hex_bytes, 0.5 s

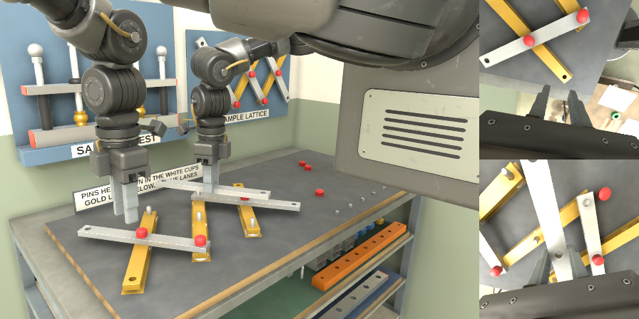R -64 323 812, 0 100 0, 28 0 96, 30. L -193 271 557, 0 100 0, 67 0 -74, 32. Camera 433, 0 30 95, 100 -1 0

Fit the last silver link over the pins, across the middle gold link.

89660A96B7F980074CFFF7FC802801800800800B45
